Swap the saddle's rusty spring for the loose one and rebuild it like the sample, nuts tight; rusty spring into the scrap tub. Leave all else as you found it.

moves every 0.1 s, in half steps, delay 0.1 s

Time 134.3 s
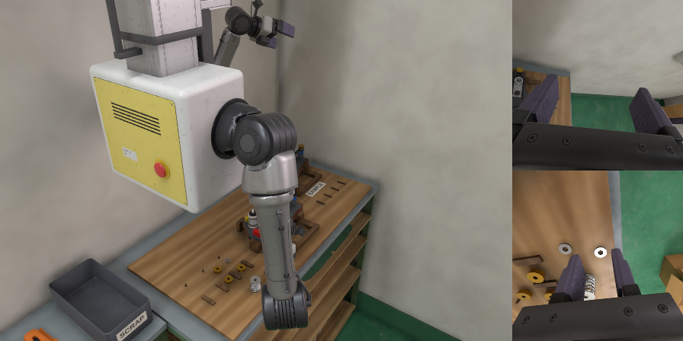C530 R518728479500600500581500441036e518674398 L525571597583539540556451433094e448625572

R502412565
R502422580
R502434588
R501444596
R502452600
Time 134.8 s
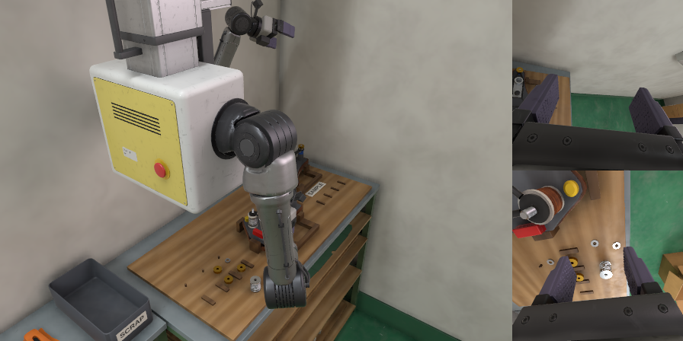C530 R519704497500600500581500441063e519678418 L525571597583539540556451433094e448625572

R502460604
R503466606
R503470606
R503474606
R503486598
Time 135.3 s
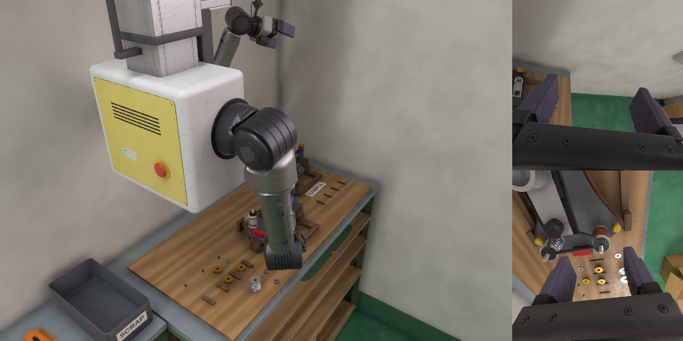C530 R519694523500600500581500441063e520675447 L525571597583539540556451433094e448625572

R503500584
R502516555
R501524531
R500520510
R500512502
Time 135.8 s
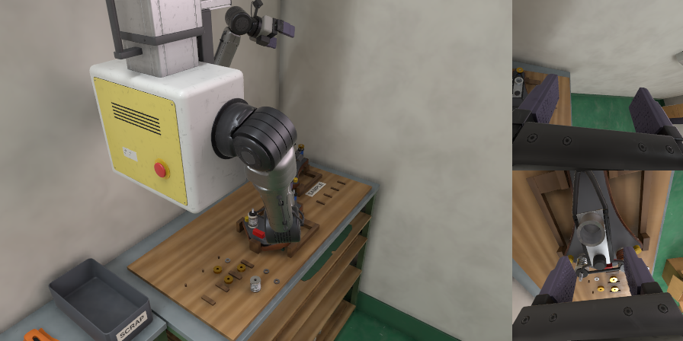C530 R520695542500600500581500441063e520669463 L525571597583539540556451433094e448625572

hold
hold
hold
R500508498
R498520498
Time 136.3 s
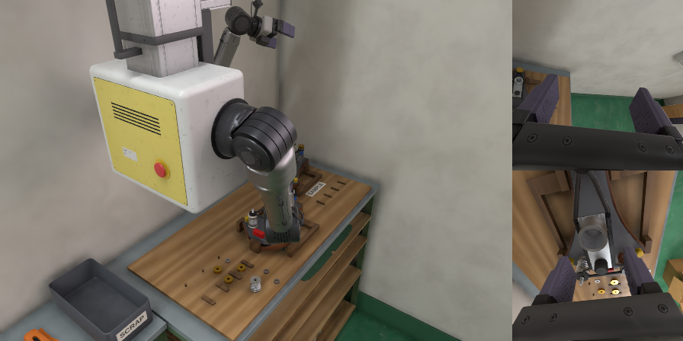C530 R520696542500600500581500441063e519669463 L525571597583539540556451433094e448625572

R499532496
R499538496
R498540498
R500540500
R500530500
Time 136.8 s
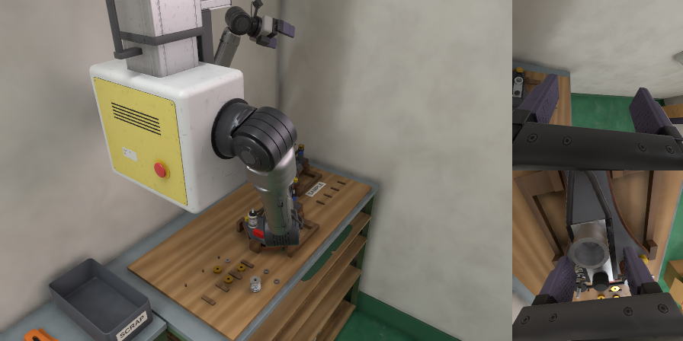C530 R520704541500600500581500441063e519670461 L525571597583539540556451433094e448625572

R500518500
R500508500
hold
hold
R500500500500502500474
hold
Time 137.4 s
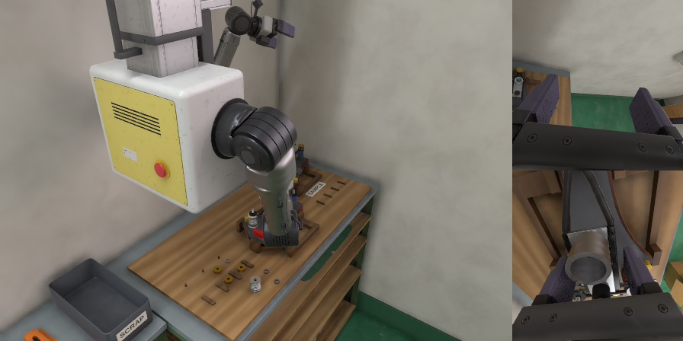C530 R520709542500600500581500441063e518671460 L525571597583539540556451433094e448625572

hold
hold
hold
hold
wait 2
R500488500
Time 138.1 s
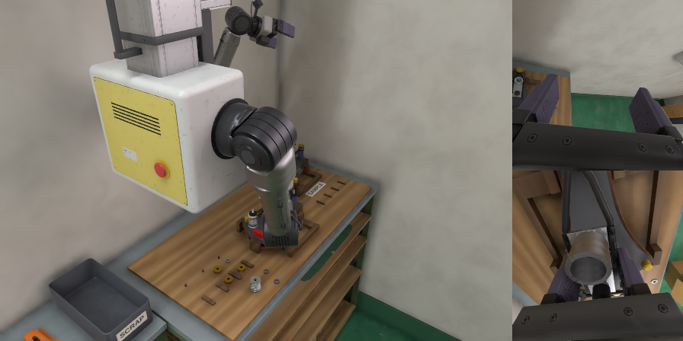C530 R520709542500600500580500441049e518671460 L525571597583539540556451433094e448625572

R500476500
R500456500
R498442498500498500500
R491442482500490500500e512502492
R480454462500482500500
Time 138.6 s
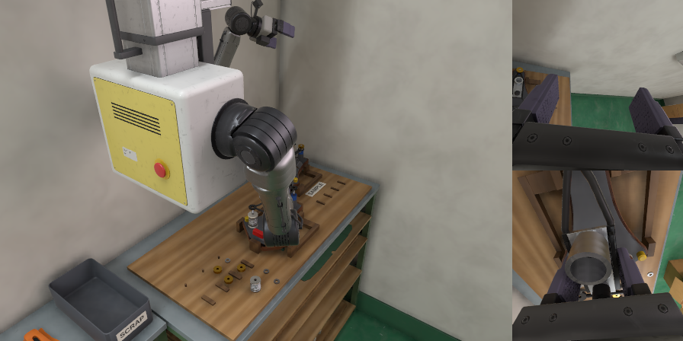C530 R519700541500600500581500441049e519670461 L525571597583539540556451433094e448625572

R467472435500472500500
R456486419500464500500
R453498410500462500500
R454502408498460500500
R453506410498460500500
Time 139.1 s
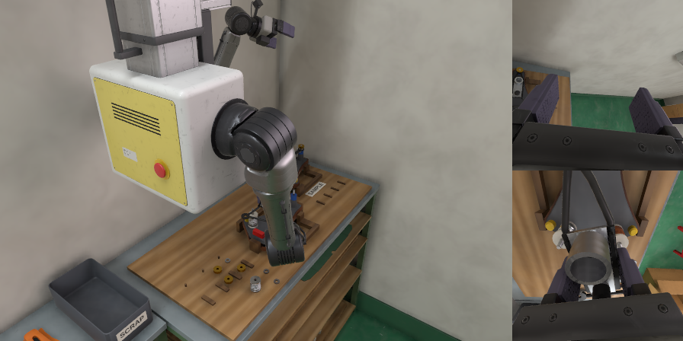C530 R510695523500600501594500466049e520675448 L525571597583539540556451433094e448625572

R451508410500460500500
R452510408500460500500
R452512408500460500500
R453514410498460502500
R453514410498462502500
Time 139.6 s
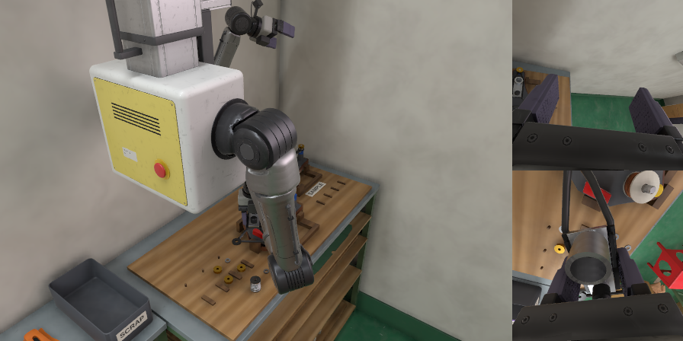C530 R499697502501600501600499498049e523677428 L525571597583539540556451433094e448625572

R453516410500462500500
R455520411500460500500
R455526413500460500500
R456530415498460500500
R456538415498460500500
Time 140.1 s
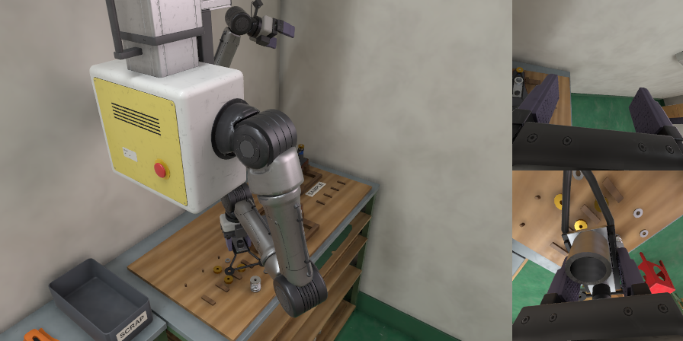C530 R486703476500600501593499536049e528675410 L525571597583539540556451433094e448625572

R458544419500460500500
R461554424500462500500
R465562433500462502500
R473574446500460502500e520490489
R479580460498462500500
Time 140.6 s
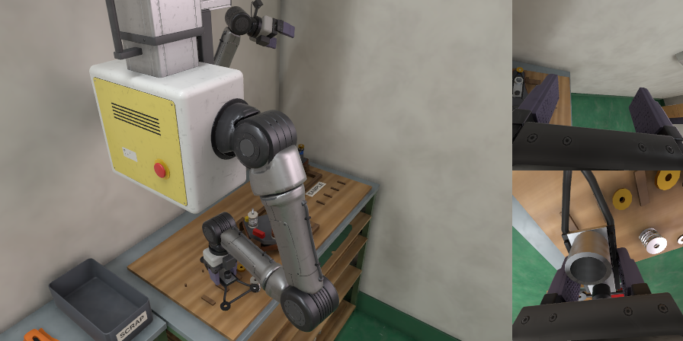C530 R476715459500600501577500563049e532672399 L525571597583539540556451433094e448625572

R488574476500468500500
R492562488500476500500
R501544496500486500500
R500528500
R500514502
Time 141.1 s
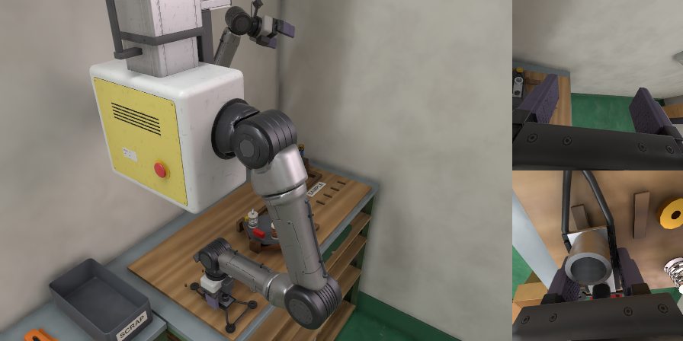C530 R473733452500600500559500581049e534671400 L525571597583539540556451433094e448625572

R500510500500502500510
R500506500500502500508
hold
R500500500500500500500
hold
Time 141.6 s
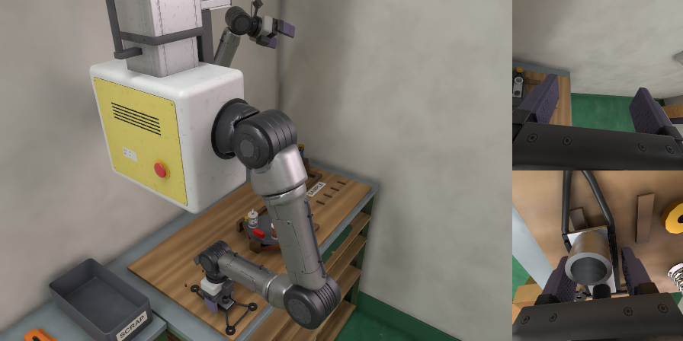C530 R473736452500600500559500581059e534671400 L525571597583539540556451433094e448625572

hold
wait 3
R500484500
R500466500
R500442500
R502428502500502500491
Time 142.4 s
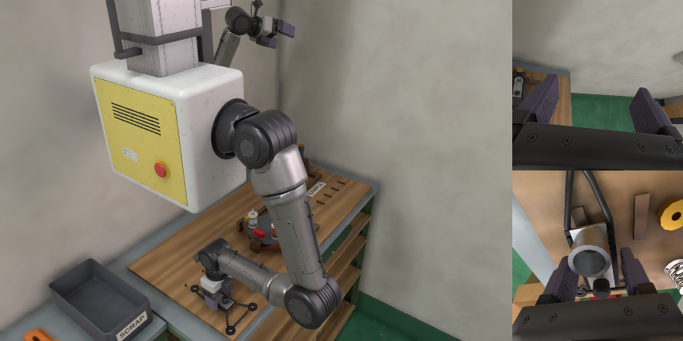C530 R473732452500600500559500581057e534671400 L525571597583539540556451433094e448625572

R510428514500510500500
R519438528500522500500
R531448544500532500500
R539456556500536500500e502506523
R545464565500538500500
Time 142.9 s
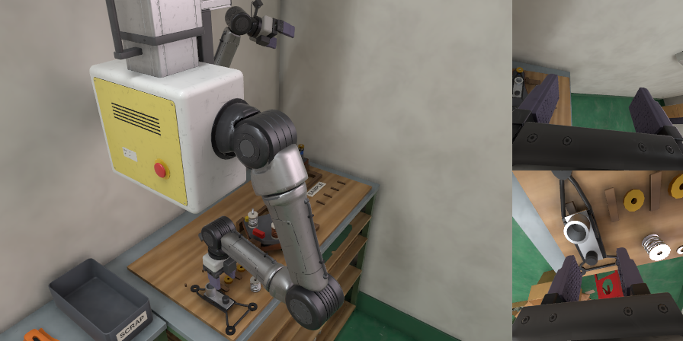C530 R477716458500600500569500572048e535671400 L525571597583539540556451433094e448625572

R546468569500540500500
R546472569500540500500
R547474567500540500500
R548476570500540498500
R548476570500540498500
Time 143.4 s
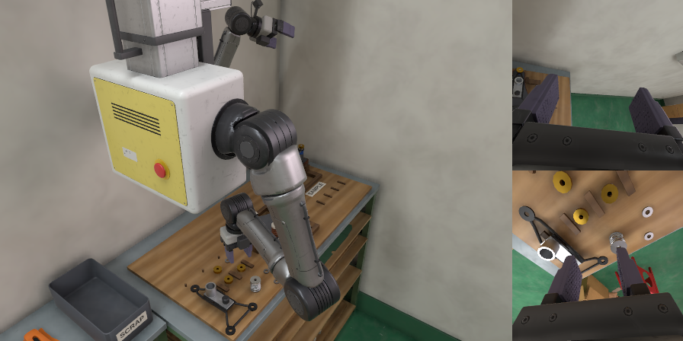C530 R489708475500600500590500544048e534673407 L525571597583539540556451433094e448625572

R546478571500540500500
R548480570500540500500
R548482570500538500500
R548482570500538500500
R548482570500540500500
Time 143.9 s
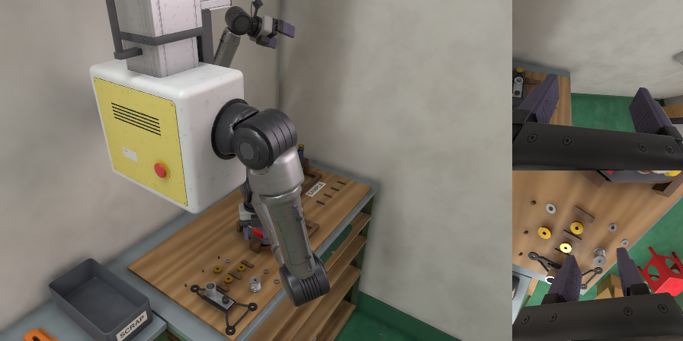C530 R501702493500600500600500510048e531676419 L525571597583539540556451433094e448625572

R548484570500540500500
R547488567500540498500
R545492565500540498500
R537498555500538500500
R529504544500538500500
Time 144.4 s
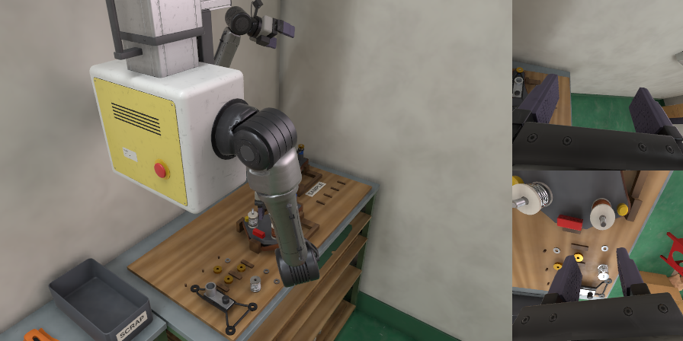C530 R513698510500600500597500474048e527676434 L525571597583539540556451433094e448625572

R519512528500534498500
R512514514502528498500
R503510505502516500500
R500504500500506500500
R500500500
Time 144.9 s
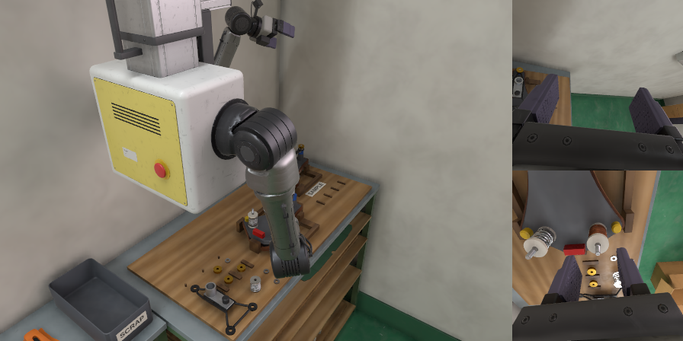C530 R518701517500600500586500450048e523676438 L525571597583539540556451433094e448625572

hold
hold
R500508500
R500516500
R498524498
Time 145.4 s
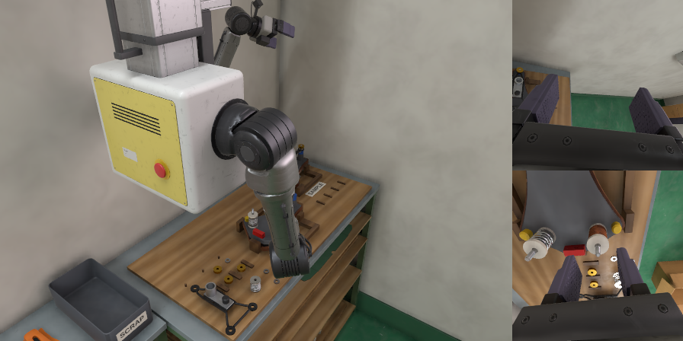C530 R518702517500600500586500450048e523676438 L525571597583539540556451433094e448625572

R498530498
R500536498
R500540500
R500534500
R500524500
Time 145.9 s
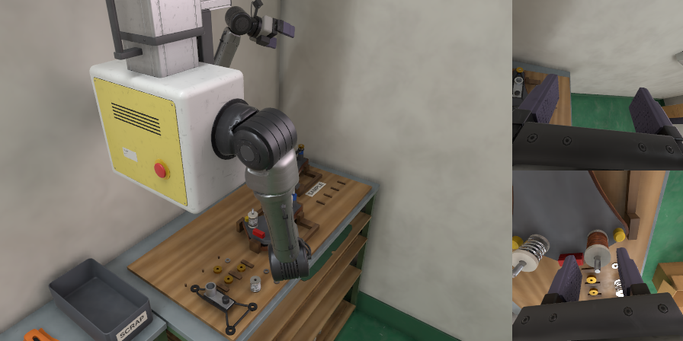C530 R518710517500600500586500450048e523677436 L525571597583539540556451433094e448625572

R500514500
R500510500
hold
hold
hold
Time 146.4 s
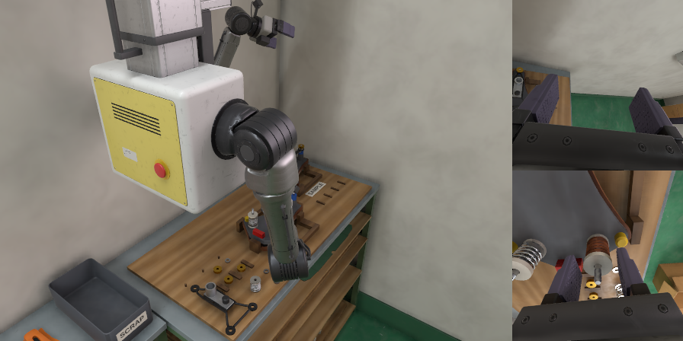C530 R518713517500600500586500450048e522677436 L525571597583539540556451433094e448625572

R500500500500500500478
hold
hold
hold
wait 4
R500486500
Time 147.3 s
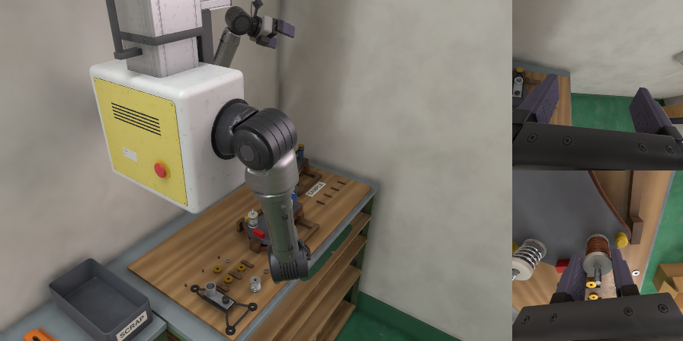C530 R518713517500600500586500450035e522677436 L525571597583539540556451433094e448625572

R500472500
R500452500
R501440496
R505440485
R508456467
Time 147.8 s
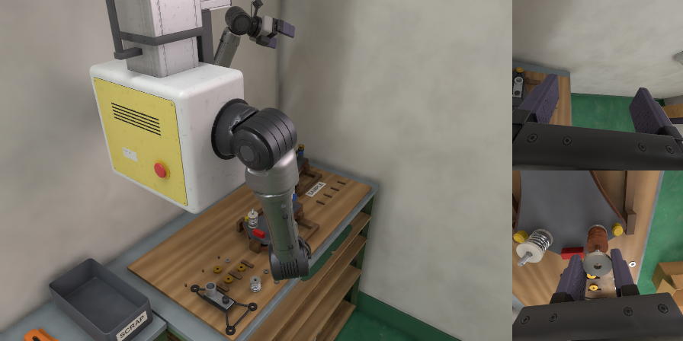C530 R518703516500600500586500450035e523677437 L525571597583539540556451433094e448625572

R513492437
R517526418e518500412
R518554410
R519568418
R514584433
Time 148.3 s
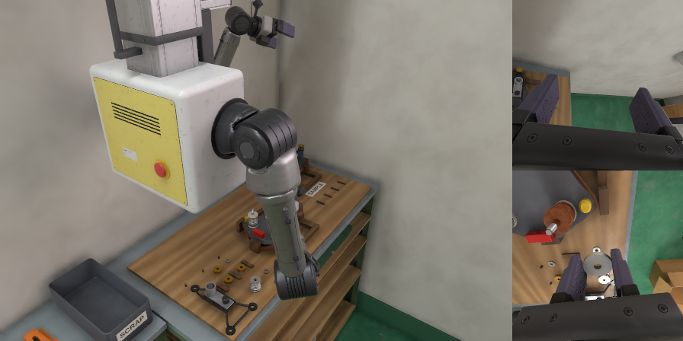C530 R522706499500600500586500450035e526677421 L525571597583539540556451433094e448625572

R512594447
R508602467
R503600482
R501580494
R498556498
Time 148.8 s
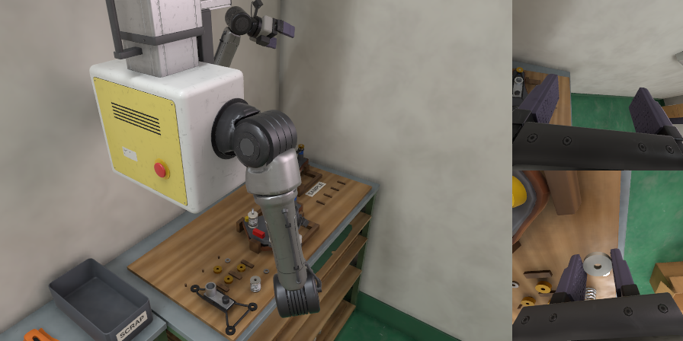C530 R524731489500600500586500450035e526675408 L525571597583539540556451433094e448625572

R500536500
R500524500
R500514500
R500508500500500500510
R500504500500500500508
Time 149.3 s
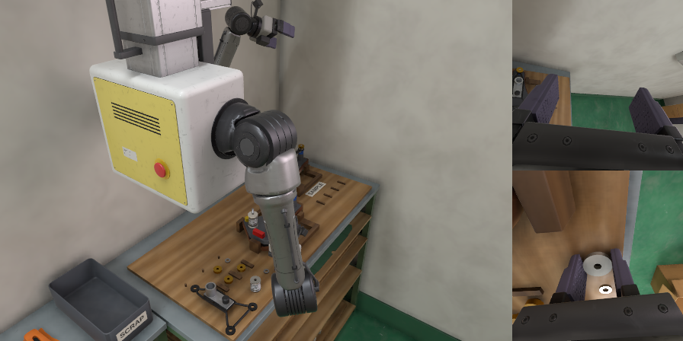C530 R524738489500600500586500450035e524676408 L525571597583539540556451433094e448625572

hold
hold
hold
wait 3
R500488500
R500472500
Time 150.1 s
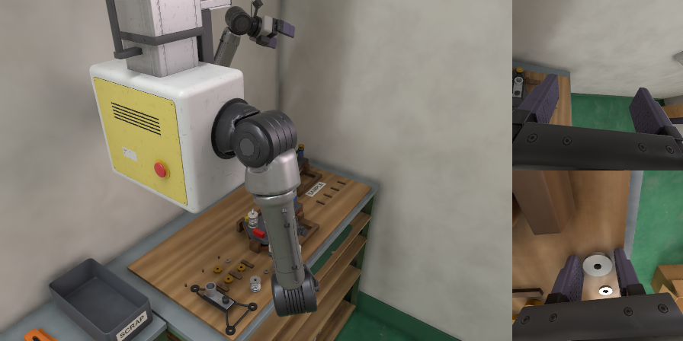C530 R524739489500600500586500450043e524676409 L525571597583539540556451433094e448625572

R500452500
R500438500500500500503
R500422502
R499412506
R498408514
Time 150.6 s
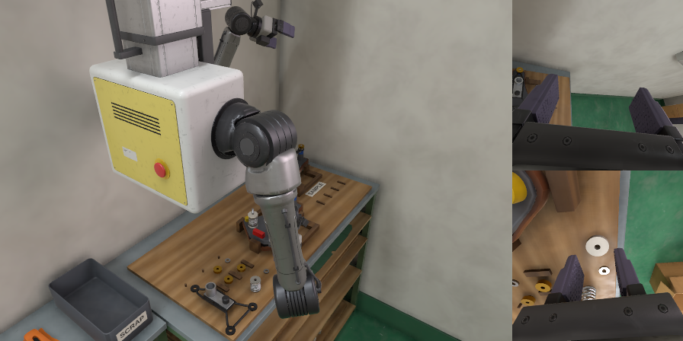C530 R524726489500600500586500450043e525675407 L525571597583539540556451433094e448625572

R496408524
R491414541
R487428559
R484454576
R482478586
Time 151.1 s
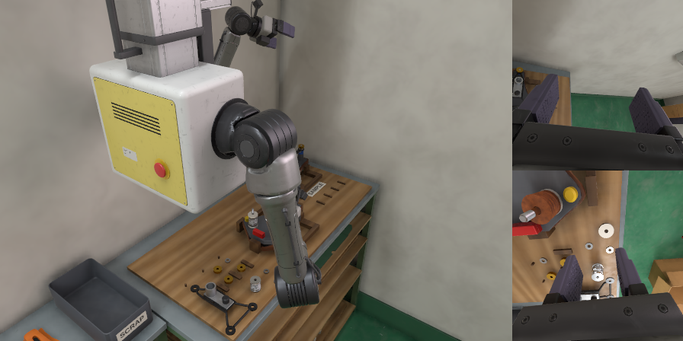C530 R522704497500600500586500450046e526676417 L525571597583539540556451433094e448625572

R481492582
R484498568
R490500547
R495500530
R498500514
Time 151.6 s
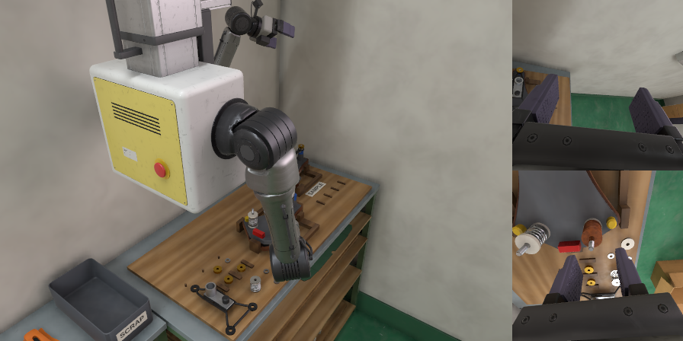C530 R518701515500600500586500450046e523676436 L525571597583539540556451433094e448625572

hold
hold
hold
R500520500
R500542500
R500558498e502502486
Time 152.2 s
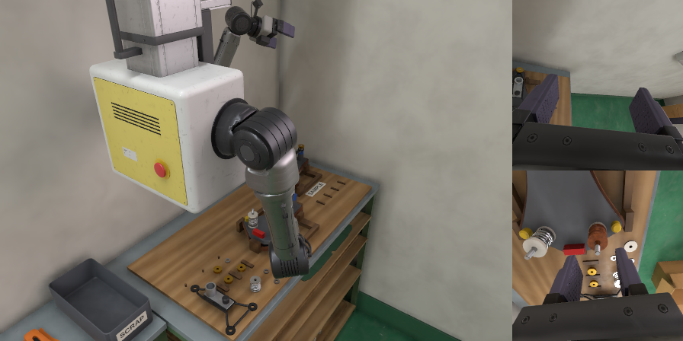C530 R518702517500600500586500450046e523676438 L525571597583539540556451433094e448625572

R500560500e504502489
R500548500
R498532500
R500518500
R502512500
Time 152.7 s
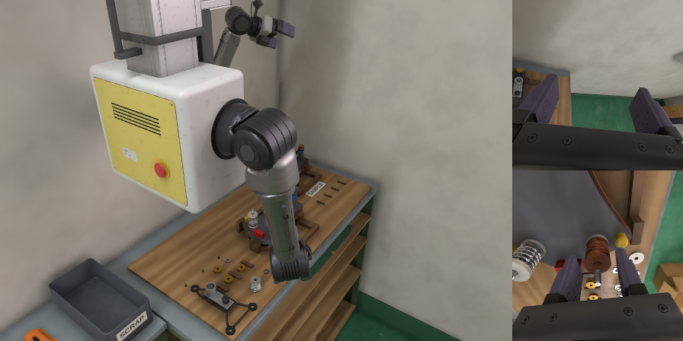C530 R517714517500600500586500450046e523677436 L525571597583539540556451433094e448625572

R500506500
hold
hold
R500500500500500500478
hold
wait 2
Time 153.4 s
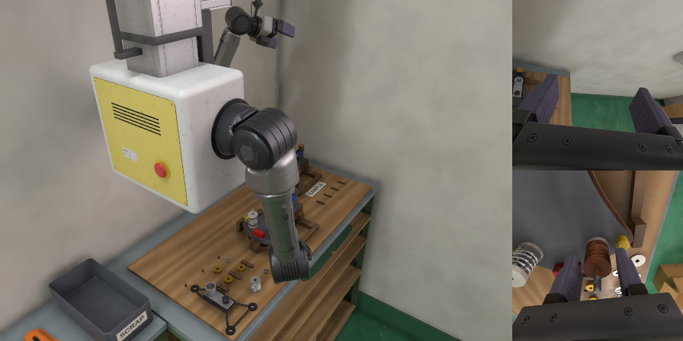C530 R518716517500600500586500450046e523677435 L525571597583539540556451433094e448625572

hold
hold
hold
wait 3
R500486500
R500468500
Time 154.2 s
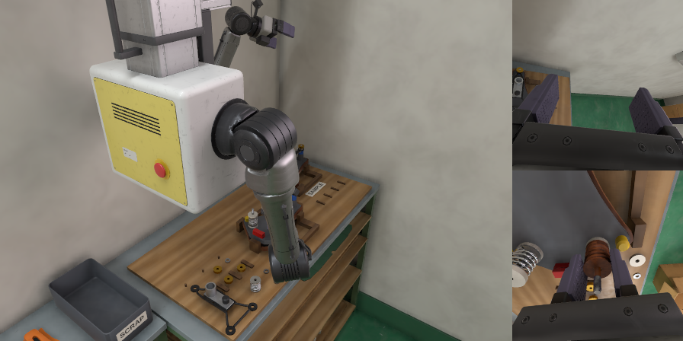C530 R518716517500600500586500450033e523677435 L525571597583539540556451433094e448625572

R502446500
R500432500
R500420502
R496418499
R482438487e511496508
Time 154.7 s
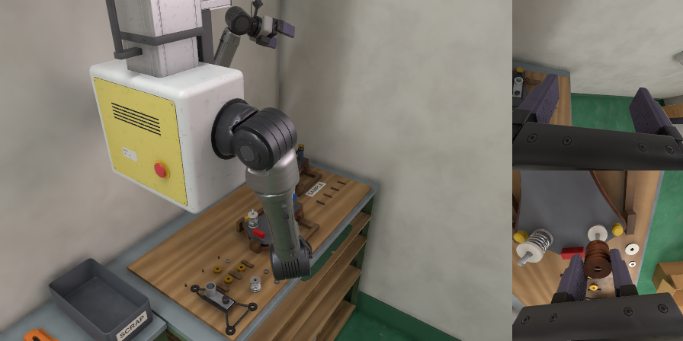C530 R517702517500600500586500450033e524676438 L525571597583539540556451433094e448625572

R461466471e534494490
R436488450e543494475
R418498436e530498469
R407504430e506502465
R403508430e490506466
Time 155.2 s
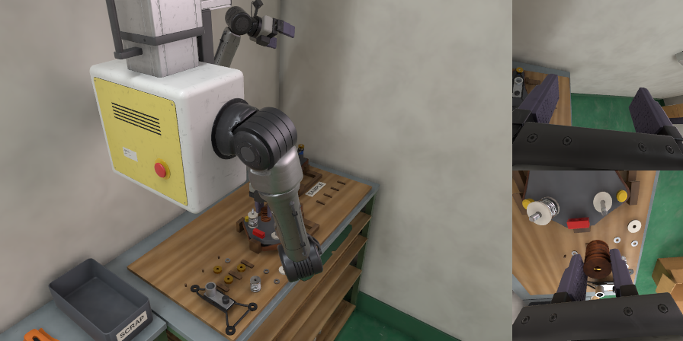C530 R508693510501600500586500450033e530675435 L525571597583539540556451433094e448625572

R405510430e480506466
R407510430e470508464
R407510430e460508462
R407512430e452510461
R406512432e448508460
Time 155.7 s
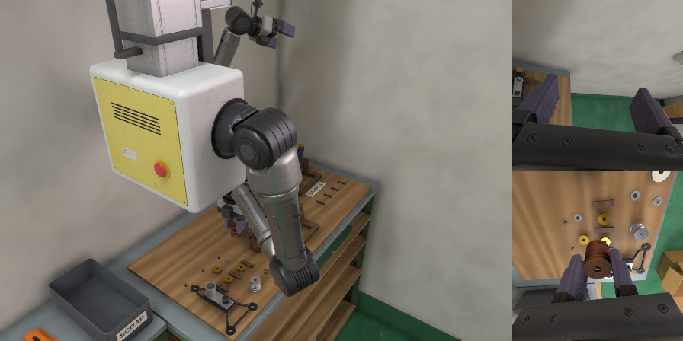C530 R482696490500600500586500450033e524677426 L525571597583539540556451433094e448625572

R406512432e446506460
R407512430e446502460
R407512430e448500460
R409512431e448498460
R408514433e446496462
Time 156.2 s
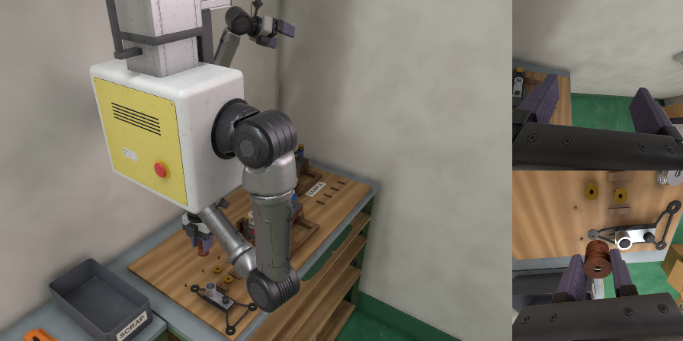C530 R458699472500600500586500450033e511678416 L525571597583539540556451433094e448625572

R409514431e446494462
R407512430e446490464
R407512430e445488466
R407512430e443486467
R408514433e444486470
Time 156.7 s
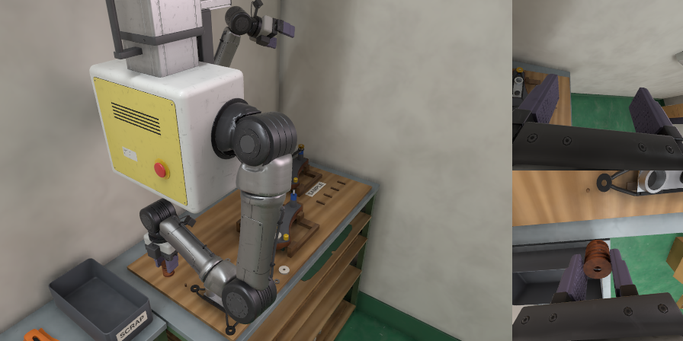C530 R434702454500600500586500450033e497676406 L525571597583539540556451433094e448625572

R410512433e444484472
R418510438e448482474
R430508447e455482480
R450508463e468486486
R468506476e479492492
